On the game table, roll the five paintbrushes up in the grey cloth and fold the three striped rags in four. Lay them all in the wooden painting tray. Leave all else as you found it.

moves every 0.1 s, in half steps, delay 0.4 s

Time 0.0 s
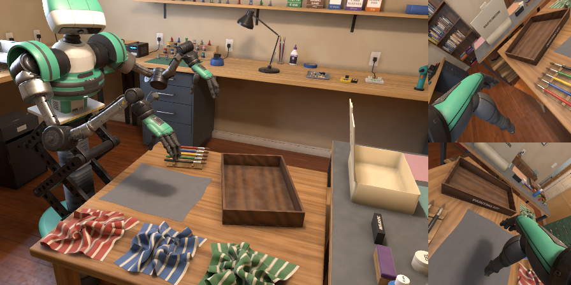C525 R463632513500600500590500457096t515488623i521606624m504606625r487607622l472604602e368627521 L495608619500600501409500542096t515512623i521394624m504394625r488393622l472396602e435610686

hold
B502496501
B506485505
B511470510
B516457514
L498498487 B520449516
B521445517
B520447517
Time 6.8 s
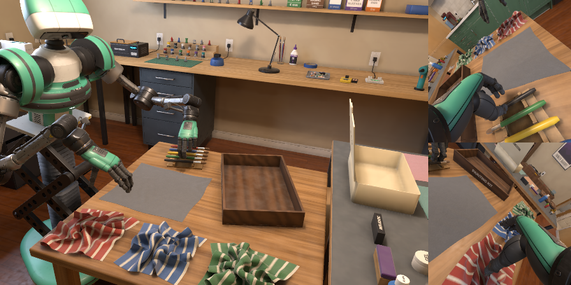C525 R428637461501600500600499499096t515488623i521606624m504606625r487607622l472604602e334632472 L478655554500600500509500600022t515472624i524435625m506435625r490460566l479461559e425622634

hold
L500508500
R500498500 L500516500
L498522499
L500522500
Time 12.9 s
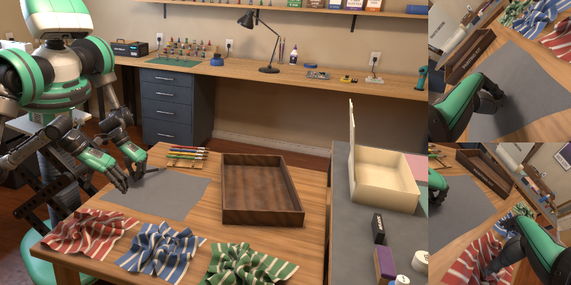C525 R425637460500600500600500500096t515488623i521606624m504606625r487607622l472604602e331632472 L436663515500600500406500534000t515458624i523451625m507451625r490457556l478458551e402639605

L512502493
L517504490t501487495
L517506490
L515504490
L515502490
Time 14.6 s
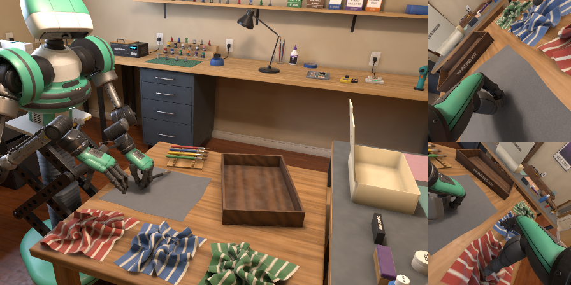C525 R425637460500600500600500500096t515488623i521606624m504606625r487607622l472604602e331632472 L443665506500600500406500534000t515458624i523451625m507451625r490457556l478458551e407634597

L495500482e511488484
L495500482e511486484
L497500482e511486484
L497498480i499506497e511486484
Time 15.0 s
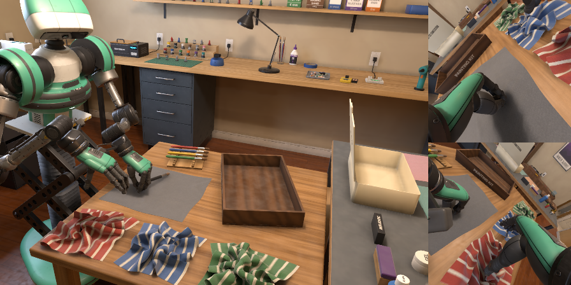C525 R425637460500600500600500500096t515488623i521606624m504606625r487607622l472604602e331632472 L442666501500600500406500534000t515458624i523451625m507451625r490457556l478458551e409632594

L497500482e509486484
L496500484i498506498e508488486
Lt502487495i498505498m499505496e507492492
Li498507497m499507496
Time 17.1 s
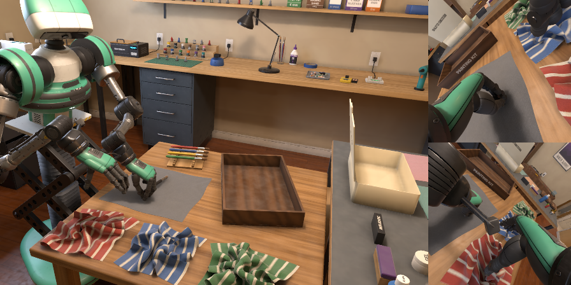C525 R425637460500600500600500500096t515488623i521606624m504606625r487607622l472604602e331632472 L449667491500600500401500513000t515457624i524451625m507451625r490457556l478458551e417619581

hold
Lm499506497
Lt501494497i499501499m499501498r500501502l500500501
Lt500505500i500492501m500491500r500501504l501503503
Lt500513501i500485501m500487501r500502508l501502507
Lt500514502i501490500m500487501
Li500491500m500491501l500500504
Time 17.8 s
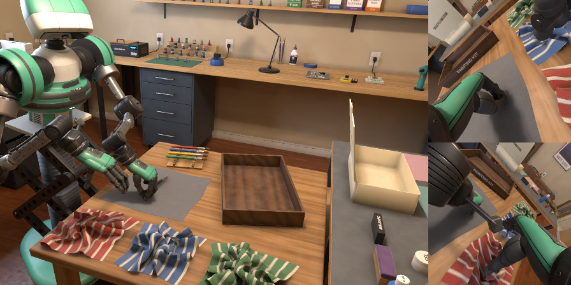C525 R425637460500600500600500500096t515488623i521606624m504606625r487607622l472604602e331632472 L450667491500600500401500512000t515457624i524451625m507451625r490457556l478458551e417618580

Lt500504500r500500502l500500502
Lm500498500r500500502
hold
hold
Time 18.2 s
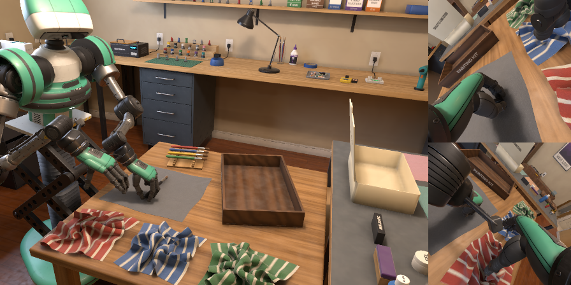C525 R425637460500600500600500500096t515488623i521606624m504606625r487607622l472604602e331632472 L450667491500600500401500512013t515468624i524439626m507439625r490459563l479461557e417618580

hold
hold
hold
hold
L500486500e510490501
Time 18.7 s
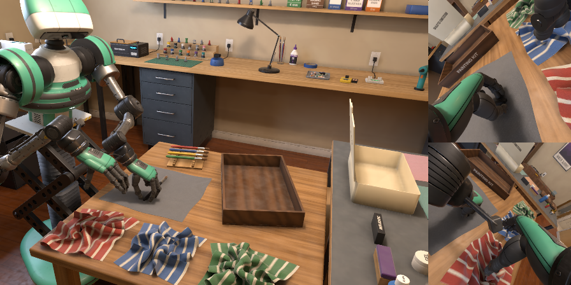C525 R425637460500600500600500500096t515488623i521606624m504606625r487607622l472604602e331632472 L450667491500600500401500512021t515471624i524435626m507435625r490460566l479461559e417618580

L500470500e523478500
L499454502e534466504
L502448509500502500500e543460510
L510448524500514500500e548470535
L517458540502526501500e545490559
L522474552502532501500
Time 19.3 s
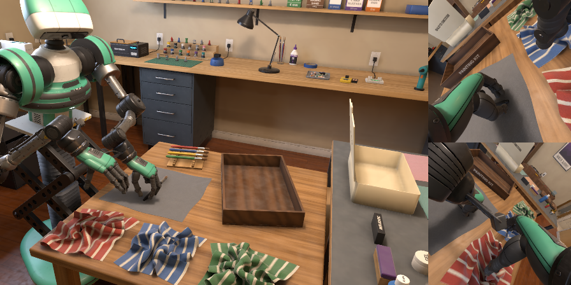C525 R425637460500600500600500500096t515488623i521606624m504606625r487607622l472604602e331632472 L450663491500600500401500512021t515471624i524435626m507435625r490460566l479461559e419616580

L525488557500534500500
L525496557499536502500
L526498555499536502500
L526498555500536500500
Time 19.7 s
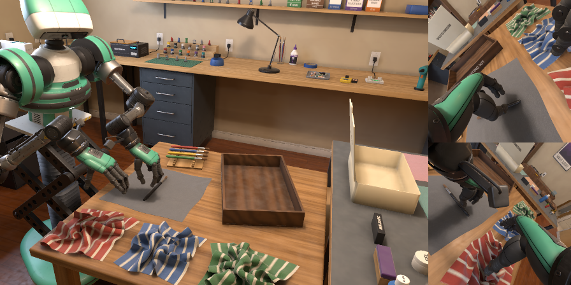C525 R425637460500600500600500500096t515488623i521606624m504606625r487607622l472604602e331632472 L452653497500600500403500524021t515471624i524435626m507435625r490460566l479461559e428610587

L525498557500536500500
L525498557500534500500e514484579
L526496555499534502500
L526496555499536502500
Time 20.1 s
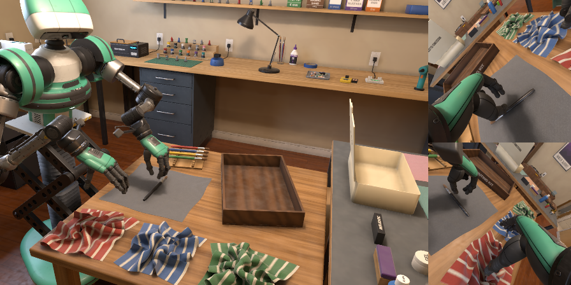C525 R425637460501600500600499500096t515488623i521606624m504606625r487607622l472604602e331632472 L458652509500600500412500548021t515471624i524435626m507435625r490460566l479461559e435611604

L525498557500536500500
L525498557500534500500
L524496555500534500500
L526496555500536500500
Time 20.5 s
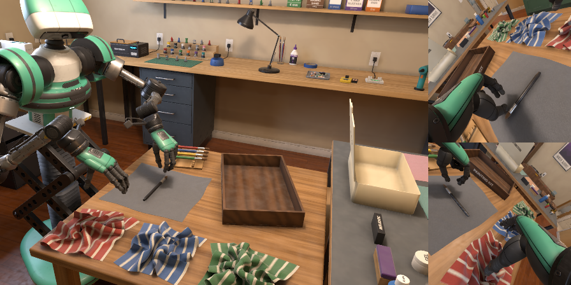C525 R425637460500600500600500500096t515488623i521606624m504606625r487607622l472604602e331632472 L463651520500600500427500569021t515471624i524435626m507435625r490460566l479461559e438608621

L526496555500536500500
L525496557499536502500
L525496557500536500500
L526496555500536500500
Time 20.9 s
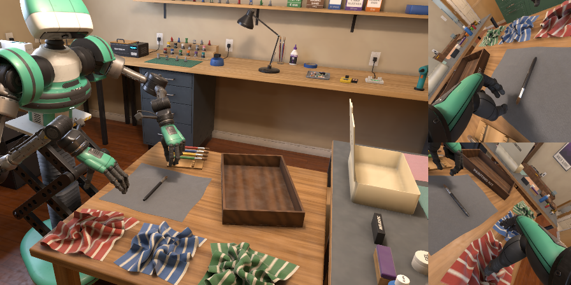C525 R425637460500600500600500500096t515488623i521606624m504606625r487607622l472604602e331632472 L467651531500600500444501583021t515471624i524435626m507435625r490460566l479461559e437605635

L526498555500536500500
L526498555500536500500
L526498555500534500500
L524504553500534500500
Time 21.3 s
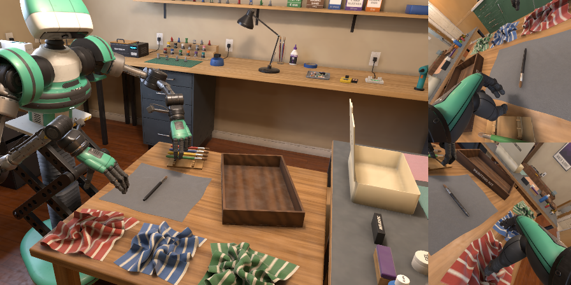C525 R425637460500600500600500500096t515488623i521606624m504606625r487607622l472604602e331632472 L472650543500600499468501595021t515471624i524435626m507435625r490460566l479461559e436600645

L520516547500530500500
L513534533502522501500e500502500
L507546519502512501500
L505544506
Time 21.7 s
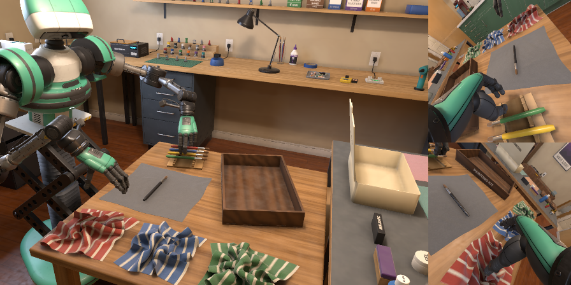C525 R425637460500600500600500500096t515488623i521606624m504606625r487607622l472604602e331632472 L478650556500600499496501600021t515471624i524435626m507435625r490460566l479461559e434598650

L502538501
L498530499
L498522499
L500512500
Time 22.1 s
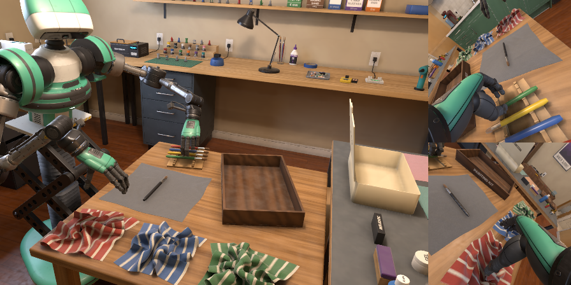C525 R425637460500600500600500500096t515488623i521606624m504606625r487607622l472604602e331632472 L481657562500600500509500600021t515471624i524435626m507435625r490460566l479461559e434599650

hold
hold
hold
hold
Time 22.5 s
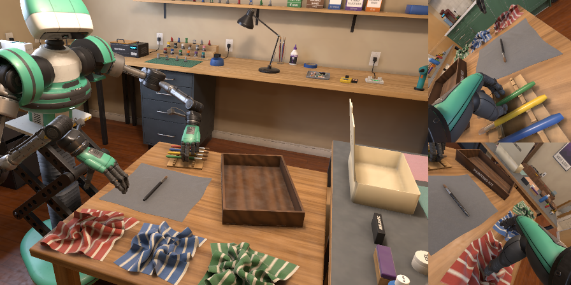C525 R425637460500600500600500500096t515488623i521606624m504606625r487607622l472604602e331632472 L481663562500600500509500600022t515471624i524435626m507435625r490460566l479461559e434602649

Lt500497500i500504500m500503500
L499498502t500495500i500507500m500505500
Lm500505500
Lt500496500i500504499m500505500
Lt500499500m500501500
Lt500496499i499503499m500502499r500500499l500500499
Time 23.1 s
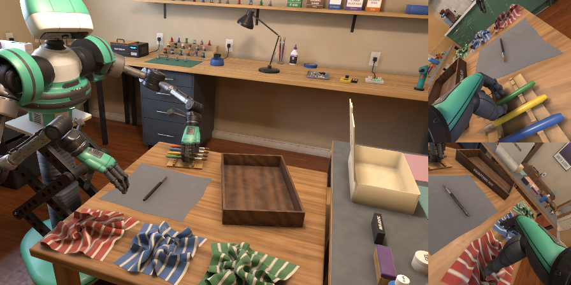C525 R425637460500600500600500500096t515488623i521606624m504606625r487607622l472604602e331632472 L481663562500600500509500600019t515470624i524437626m507436625r490460566l479461559e434602649

Lt500494498i499504499r500500497l501500497
L500500500t500493498i499505499m499503499
Lr500500497
Lr500500497l500500498
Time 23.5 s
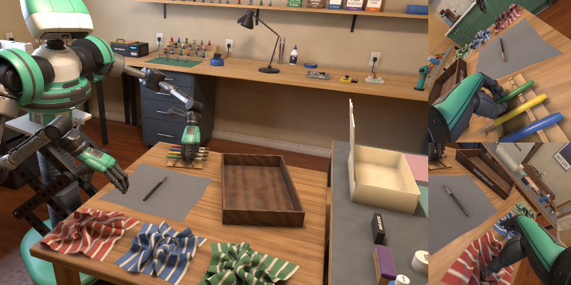C525 R425637460500600500600500500096t515488623i521606624m504606625r487607622l472604602e331632472 L481663562500600500509500600011t515467625i524442625m507441625r490460566l479461559e433602649

Ll500500498
Lr500500497l500500498
Lr500500497l500499498
hold
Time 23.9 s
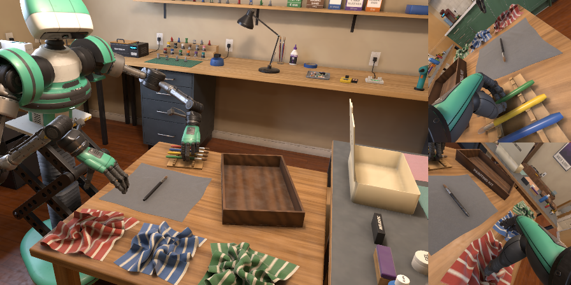C525 R425637460500600500600500500096t515488623i521606624m504606625r487607622l472604602e331632472 L481663562500600500509500600008t515466624i523443625m506443625r490460563l479461556e433602649

hold
L500486500r500499499l500499499
L500472500
L495458494500496500500
L489456486500490500500r499499499
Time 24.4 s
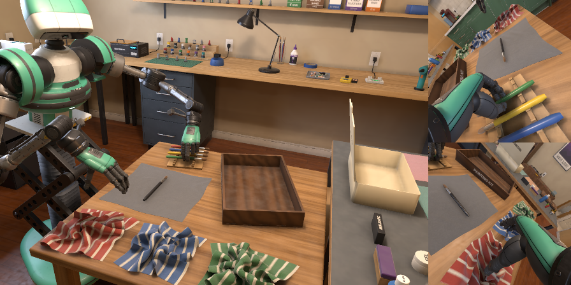C525 R425637460500600500600500500096t515488623i521606624m504606625r487607622l472604602e331632472 L481663562500600500509500600008t515466624i523444625m506443625r490460559l479460553e433602649

L483466474500482500500
L477482464500472500500
L472496459500468500500
L472500459500468500500
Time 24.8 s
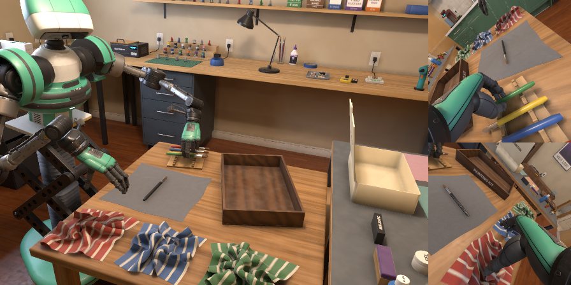C525 R425637460500600500600500500096t515488623i521606624m504606625r487607622l472604602e331632472 L481658562500600500508500600008t515466624i523444625m506442625r490459558l478459552e434600650

L471502456500468500500e505500489
L471502456500468500500
L471502456500466500500
L471502456500466500500
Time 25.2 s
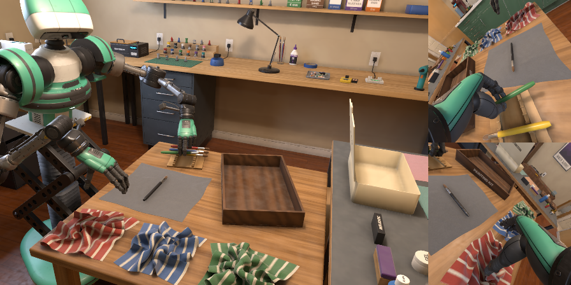C525 R425637460500600500600500500096t515488623i521606624m504606625r487607622l472604602e331632472 L476654555500600500490500600008t515466624i523444625m506442625r490458557l478459552e434599651

L473502457500468500500
L473502457500468500500
L471502458500466500500
L471502456500466500500
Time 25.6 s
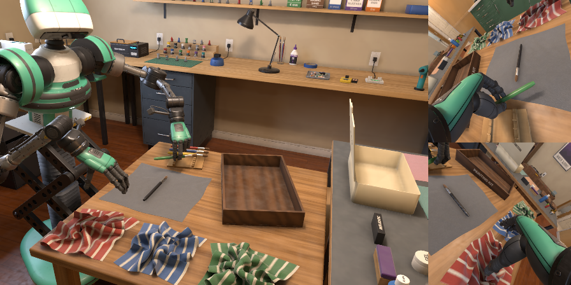C525 R425637460500600500600500500096t515488623i521606624m504606625r487607622l472604602e331632472 L471654546500600500468500595008t515466624i523444625m506442625r490458557l478459552e435600648

L473502457500468500500
L473502457500468500500
L473502457500468500500
L472502459500468500500e500518442
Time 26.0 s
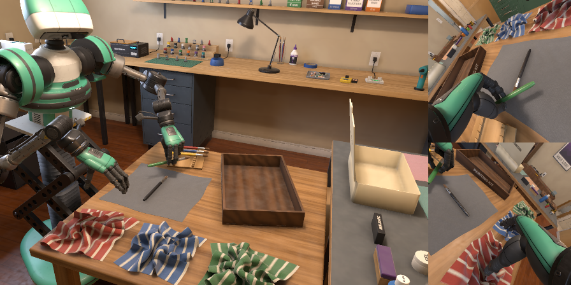C525 R425637460500600500600500500096t515488623i521606624m504606625r487607622l472604602e331632472 L465655537500600500446500584008t515466624i523444625m506442625r490458557l478459552e436605641

L471502458500468500500e499516439
L473502457501468498500e494516436
L473502457501468498500e489516432
L472502459500468500500e486516433
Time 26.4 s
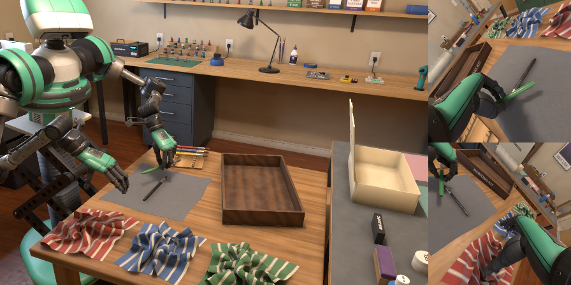C525 R425637460500600500600500500096t515488623i521606624m504606625r487607622l472604602e331632472 L459655527500600500428500569008t515466624i523444625m506442625r490458557l478459552e436610630

L475510464500472500500e484516439
L480518469500476500500e483514449
L487526480500486500500
L494532492500494500500
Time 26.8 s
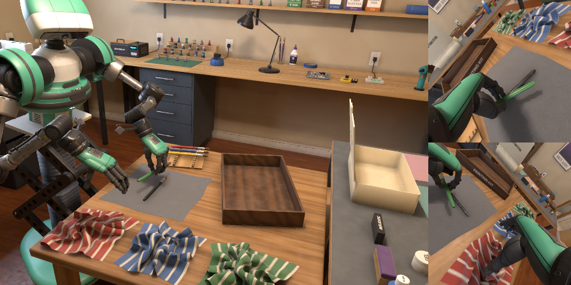C525 R425637460500600500600500500096t515488623i521606624m504606625r487607622l472604602e331632472 L454656518500600500414500551008t515466624i523444625m506442625r490458557l478459552e435613617

L498528499
L499522502
L500510500
hold
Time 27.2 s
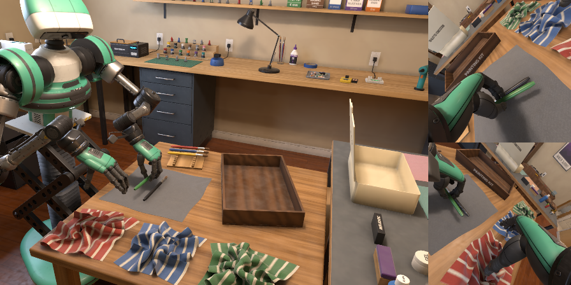C525 R425637460500600500600500500096t515488623i521606624m504606625r487607622l472604602e331632472 L450659512500600500407500536008t515466624i523444625m506442625r490458557l478459552e431616606

hold
hold
L500500500
hold
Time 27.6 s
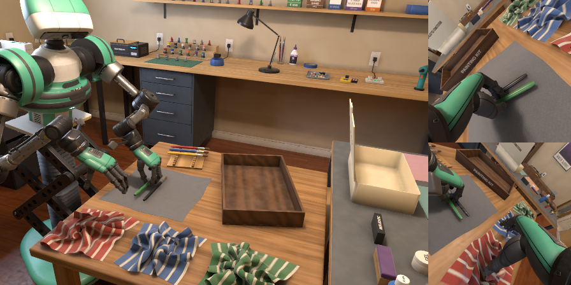C525 R425637460500600500600500500096t515488623i521606624m504606625r487607622l472604602e331632472 L449664512500600500406500534008t515466624i523444625m506442625r490458557l478459552e430618606

L501504502500498500500
L501506504500494500500
L503510505500494500500
L501510502500494500500
L501506502
hold
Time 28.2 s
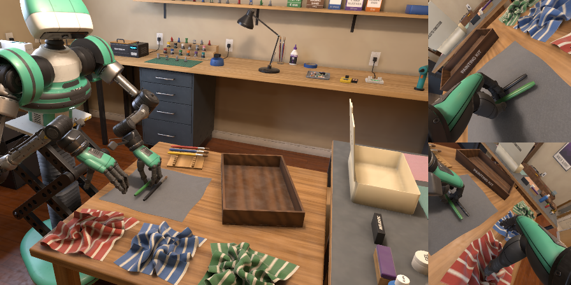C525 R425637460500600500600500500096t515488623i521606624m504606625r487607622l472604602e331632472 L449665512500600500406500534008t515466624i523444625m506442625r490458557l478459552e430618606

hold
R500500500 Lt501497499i500502499
Lt500499500i500500501m500499500
Lt500501500i500499500
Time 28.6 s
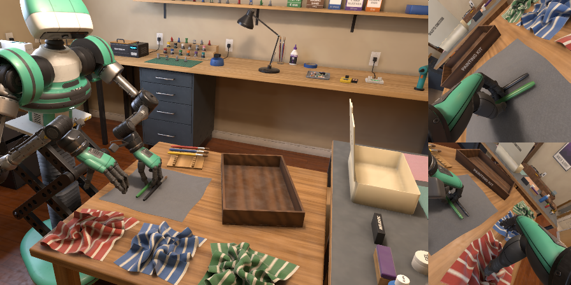C525 R425637460500600500600500500096t515488623i521606624m504606625r487607622l472604602e331632472 L450666512500600500405500530008t515466624i523444625m506443625r490458557l478459552e429619606

Lt500501500i500498500m500497500
Lt500502499i500498499m500497500
Lt500502500i500497500m500496501
Li500498500
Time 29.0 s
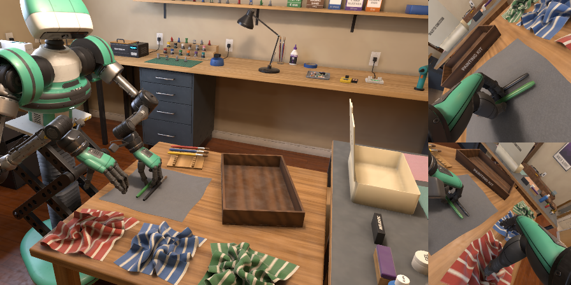C525 R425637460500600500600500500096t515488623i521606624m504606625r487607622l472604602e331632472 L450666512500600500405500530009t515467624i524443625m506443625r490458557l478459552e429619606

Lt500500501m500496501
Lt500499500
Lm500497501
Lm500497501
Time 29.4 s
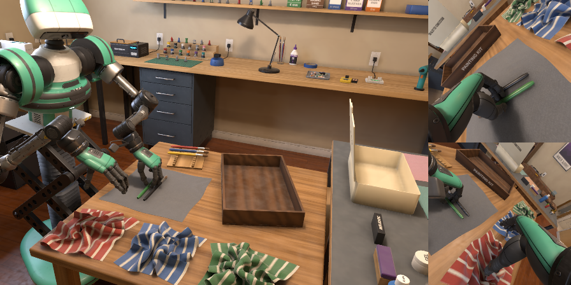C525 R425637460500600500600500500096t515488623i521606624m504606625r487607622l472604602e331632472 L450666513500600500405500530013t515469624i524441625m506441624r490458557l478459552e429619606

hold
hold
L500488500t500502500i500499500m500497501
L500474500
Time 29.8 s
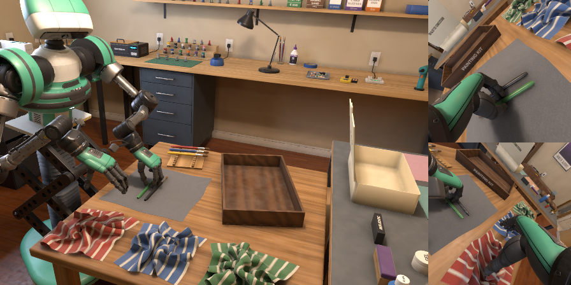C525 R425637460500600500600500500096t515488623i521606624m504606625r487607622l472604602e331632472 L450666513500600500405500530015t515469624i524440625m506439624r490458557l478459552e429619606

L502458501t500501500i500497500r500500502l500500502
L503448505500504500500i500497500l500500503e517480505
L511446520500514500500r500501506l500500503
L519456535500524500500l501502504
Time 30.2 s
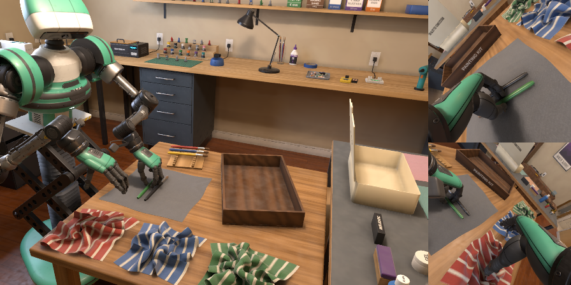C525 R425637460500600500600500500096t515488623i521606624m504606625r487607622l472604602e331632472 L450666513500600500405500530015t515469624i524440625m506438625r490458557l478459552e429619606

L526472545500530500500r500501505
L527486550500532500500m501500500l501501503
L527496552500534500500r500500502
L527498552499534502500
